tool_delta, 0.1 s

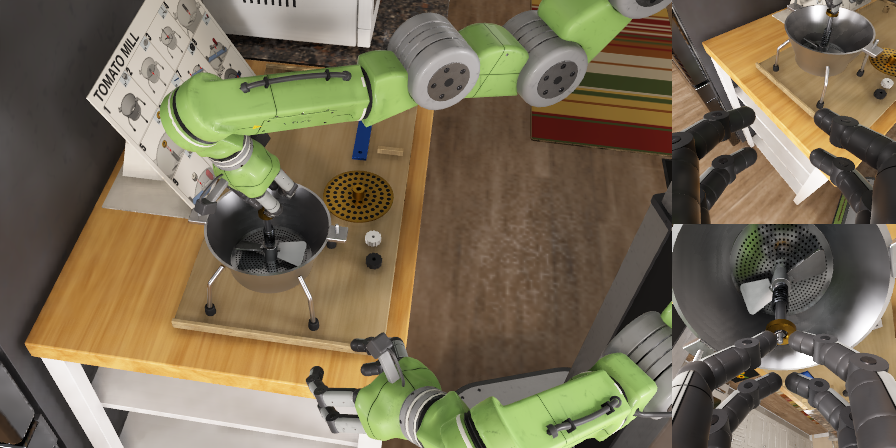R -97 804 746, 25 92 31, -79 1 61, 8, tips 19 -12 147, 18 12 146, -18 8 145, -18 -10 145. L 13 781 437, -51 58 64, 78 0 62, 44, tips 18 30 146, 18 -30 146, -18 -30 146, -18 30 146. Base. Camera 1003, 0 76 65, 100 0 0

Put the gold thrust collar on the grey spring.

R503500507500500500492t500503499i500497499m500499500r500500500 L500500500500500500501t500501500i500500501m500500501r500500501 B500500500
